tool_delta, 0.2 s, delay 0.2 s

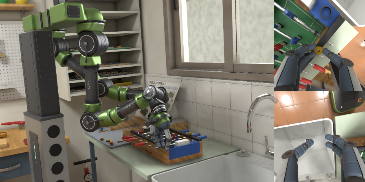R 90 432 1311, 0 100 0, -40 0 91, 31, tips 0 -24 145, 12 24 146, -12 24 146. L 71 474 1554, -2 100 -3, -54 -3 -84, 14, tips 0 16 145, 12 -16 146, -12 -14 145. Base. Camera 589, -1 13 99, 100 7 0

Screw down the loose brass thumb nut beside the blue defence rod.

R500500500500500500501t500500500i500500500m500499500 L500500500500500501510t500506500i500495500m500494500 B500500500
